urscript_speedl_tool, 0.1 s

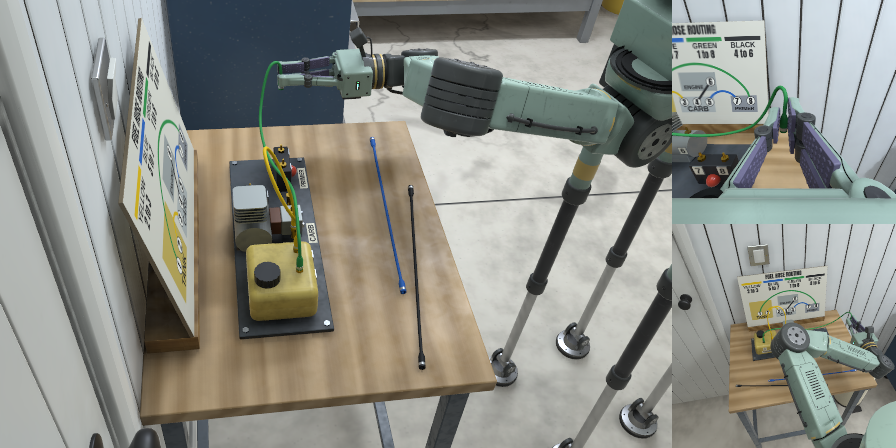R -49 701 1075, -99 1 -17, -17 2 99, 9. Base. Camera 845, 4 70 71, 100 -5 0

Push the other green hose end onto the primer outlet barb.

speedl(in_tool([0.001, -0.058, 0.021, 0.24, -0.03, 0.13]), a=5)
rq_move(255)
set_base([0.000, 0.000, 0.00])
